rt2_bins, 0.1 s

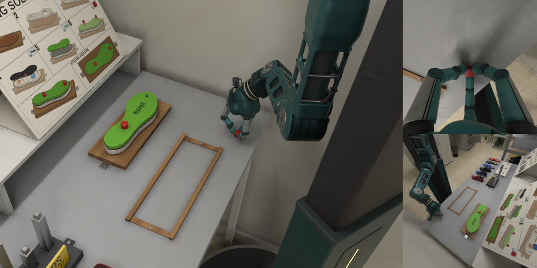R 325 -68 19, -1 0 -100, -77 -63 1, 15, tips 0 -16 152, 13 7 151, -14 8 152. Base. Camera -366 593 934, 57 -43 -71, -54 -84 8

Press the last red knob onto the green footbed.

0 129 128 135 128 126 128 230 128 128 128 128 128 128 128 128 128 128 128 128
